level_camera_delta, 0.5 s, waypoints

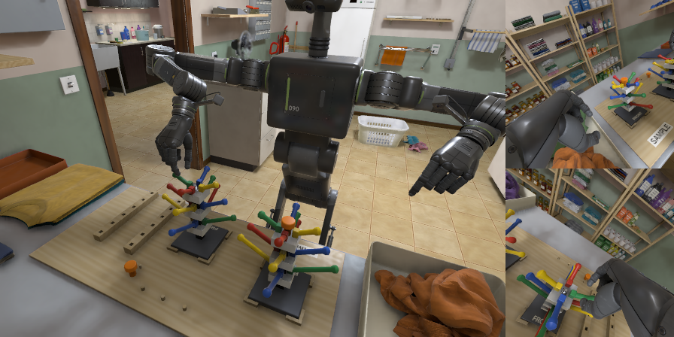R -184 378 643, 8 99 -7, -43 -3 -90, 14, tips 15 27 124, 15 68 125, 7 43 71, -10 40 66, -21 39 59. L 365 331 494, -42 91 2, 61 26 75, 18, tips 15 -24 124, 16 -70 125, 6 -44 74, -10 -40 66, -22 -39 60. Base. Camera 644, 1 50 86, 100 -2 0

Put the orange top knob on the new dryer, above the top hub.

R499499500500500500502t500498501i500503501m500501505r500500500l500500500 L500500500500500500499t500500500i500500500m500500500r500500500l501500499 B500500500
